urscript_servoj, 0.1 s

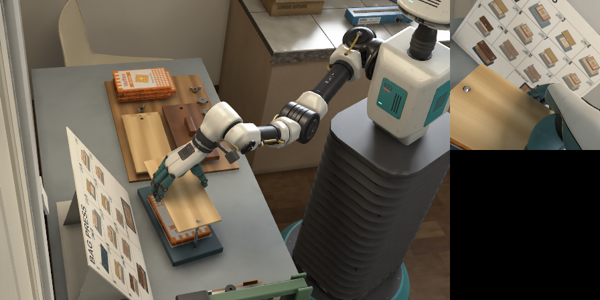R joints 73 -11 51 -19 -84 21, 738 -149 125, -2 1 -100, 96 -27 -2, 96, tips 15 -18 121, 21 111 121, 4 110 124, -12 110 120, -28 103 103. Torso joints 242. Base. Camera 1463 653 1251, -55 -51 -67, -75 65 12
servoj([1.2734, -0.1959, 0.8934, -0.3262, -1.4599, 0.3651])
rq_move(0)
set_thumb([0.015, -0.018, 0.121])
set_index([0.021, 0.111, 0.121])
set_middle([0.004, 0.110, 0.124])
set_ring([-0.012, 0.110, 0.120])
set_little([-0.028, 0.103, 0.103])
set_torso([0.242])
set_base([0.000, 0.000, 0.0000])

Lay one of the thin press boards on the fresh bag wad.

servoj([1.2772, -0.1920, 0.8894, -0.3144, -1.4626, 0.3671])
rq_move(1)
set_thumb([0.014, -0.013, 0.122])
set_index([0.020, 0.106, 0.123])
set_middle([0.005, 0.107, 0.124])
set_ring([-0.012, 0.107, 0.121])
set_base([0.000, 0.000, 0.0001])
